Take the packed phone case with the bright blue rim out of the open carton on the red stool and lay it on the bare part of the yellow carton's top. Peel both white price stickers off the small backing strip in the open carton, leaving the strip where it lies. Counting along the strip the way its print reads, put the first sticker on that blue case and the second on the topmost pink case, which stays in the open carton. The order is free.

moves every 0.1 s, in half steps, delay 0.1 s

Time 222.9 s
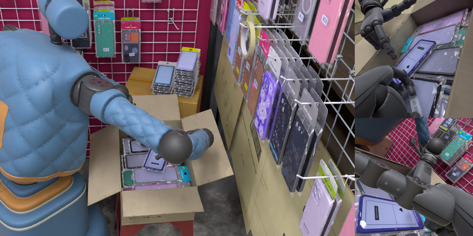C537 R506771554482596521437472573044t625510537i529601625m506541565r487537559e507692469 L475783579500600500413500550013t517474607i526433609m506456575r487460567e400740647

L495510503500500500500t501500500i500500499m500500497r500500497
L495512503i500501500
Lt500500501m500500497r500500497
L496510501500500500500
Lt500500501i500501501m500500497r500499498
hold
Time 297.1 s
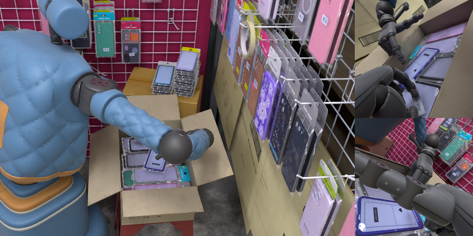C537 R506771554482596521437472573044t625510537i529601625m506541565r487537559e507692469 L470776581511599494412513546007t517466607i526428620m506456573r487459565e391745651

Li501491500
Li501492501
Li500497502
Li499505502
Li499506502
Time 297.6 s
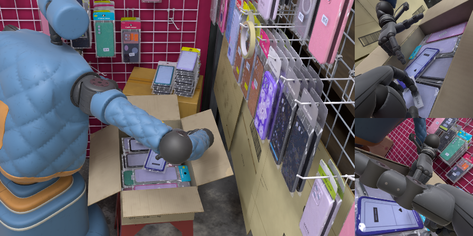C537 R506771554482596521437472573044t625510537i529601625m506541565r487537559e507692469 L470776581511599494412513546012t517466607i527419621m506456573r487459565e391745651

Li499508501
Li499510499
Li499509497
Li500503498
Li500496498
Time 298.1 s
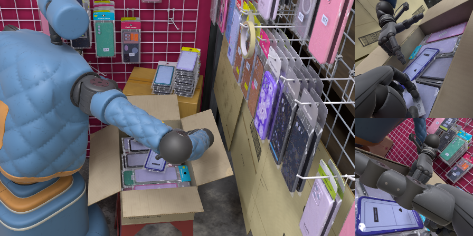C537 R506771554482596521437472573044t625510537i529601625m506541565r487537559e507692469 L470776581511599494412513546005t517466607i525433621m506456573r487459565e391745651

Li501493499
Li501491500
Li501489501
Li501491502
Li500497502
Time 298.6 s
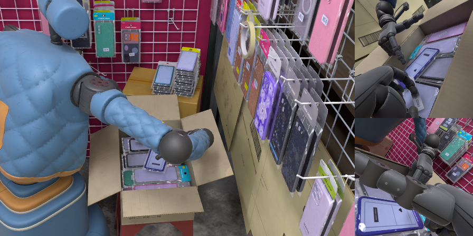C537 R506771554482596521437472573044t625510537i529601625m506541565r487537559e507692469 L470776581511599494412513546012t517466607i527419621m506456573r487459565e391745651

Li499505502
Li499508501
hold
hold
hold
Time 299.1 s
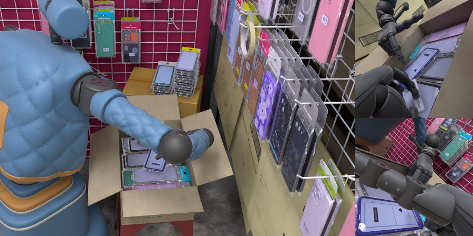C537 R506771554482596521437472573044t625510537i529601625m506541565r487537559e507692469 L470776581511599494412513546009t517466607i526425622m506456573r487459565e391745651

hold
R485502509 L498498499502500501500
R473508518 L496500499501500502500
R465510522 L496500501501500502500
R465512522 L496500501501500502500
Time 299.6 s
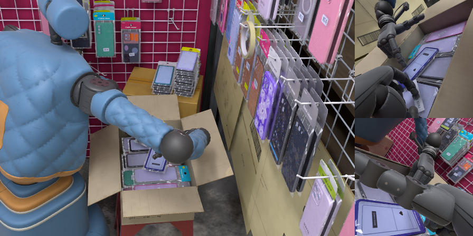C537 R502773556482596521437472573044t625510537i529601625m506541565r487537559e508693470 L469777581510599495412511547009t517466607i526426622m506456573r487459565e391745651

R465512522 L496500499501500502500
R470512519 L496500499501500502500
R476512514
R483512510
R488512507
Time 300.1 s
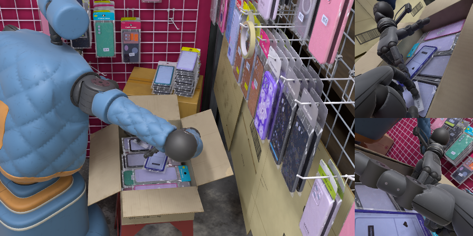C537 R494777562482596521437472573044t625510537i529601625m506541565r487537559e511695474 L469777581508600496412509547009t517466607i526426622m506456573r487459565e392744651

R490510506
R493504502
R498500501
hold
hold
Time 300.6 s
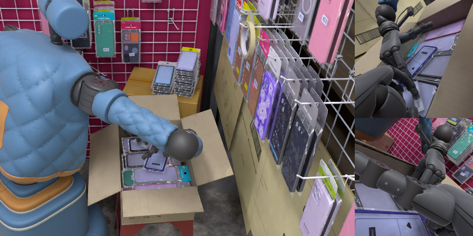C537 R493779563482596521437472573044t625510537i529601625m506541565r487537559e512696475 L469777581508600496412509547009t517466607i526426622m506456573r487459565e392744651

R493498502
R491500504
R493504502
R496504501
R498504501
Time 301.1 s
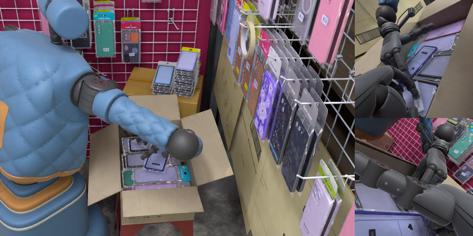C537 R492781563482596521437472573044t625510537i529601625m506541565r487537559e512696476 L469777581508600496412509547009t517466607i526426622m506456573r487459565e392744651

R498506499
R498506499
R498504499
hold
R498498499
